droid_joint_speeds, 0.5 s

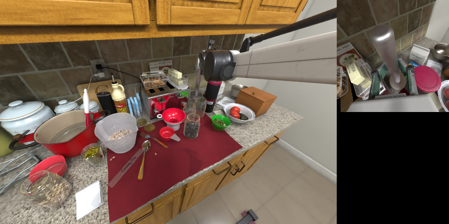R joints -26 14 108 -22 27 -156, 786 330 1194, 87 24 -43, 27 -96 0, 26. Torso joints 223. Base. Head 23 38. Camera 60 234 1412, 73 31 -61, 39 -92 0

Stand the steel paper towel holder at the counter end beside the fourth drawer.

[0.20, -0.02, -0.01, -0.30, -0.29, 0.26, 1.00, 0.000, 0.000, 0.000, 0.000, 0.00, 0.00]
